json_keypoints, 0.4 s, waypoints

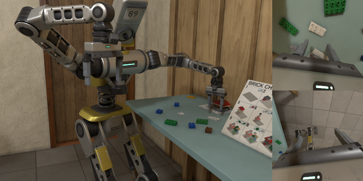R 369 -321 344, 0 0 -100, 0 -100 0, 110. L 292 520 69, -1 5 -100, -99 -16 0, 62. Base. Camera 1036 -780 497, -72 65 -23, 67 74 1
{"right": {"points": [369.4, -321.3, 464.0, 369.4, -256.2, 344.1, 369.4, -386.2, 343.9]}, "left": {"points": [293.7, 514.1, 188.7, 252.1, 513.5, 69.0, 332.6, 526.6, 68.7]}, "base": [0.0, 0.0, 0.000]}

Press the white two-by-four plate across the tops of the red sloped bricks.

{"right": {"points": [369.4, -321.2, 463.7, 369.4, -256.1, 343.8, 369.4, -386.1, 343.6]}, "left": {"points": [305.3, 489.9, 163.2, 264.7, 493.0, 43.1, 346.1, 487.2, 43.2]}, "base": [0.1, 0.0, 0.000]}
